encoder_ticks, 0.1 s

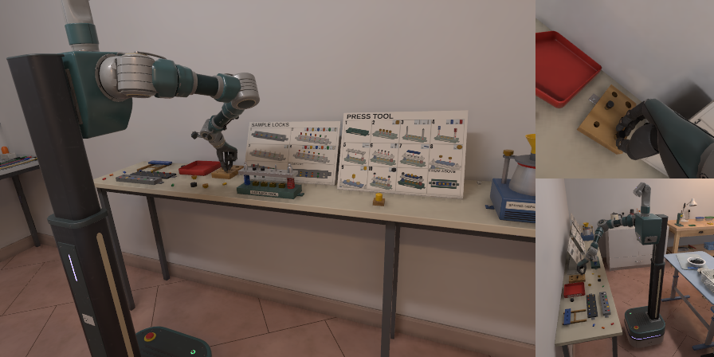R joints 78 30 -113 90 -145 54 -90, 598 -59 49, 0 0 -100, 100 -1 0, 7, tips 14 35 125, 25 57 126, 6 57 125, -10 40 62, -21 39 56. Torso joints 771. Base. Camera -623 -864 457, 85 42 -31, 42 -91 -8
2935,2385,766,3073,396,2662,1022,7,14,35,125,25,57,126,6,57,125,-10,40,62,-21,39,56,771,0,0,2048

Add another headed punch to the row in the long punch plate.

2950,2393,769,3090,409,2672,1015,0,16,46,122,23,48,124,6,53,123,-10,40,59,-20,40,54,771,0,0,2048
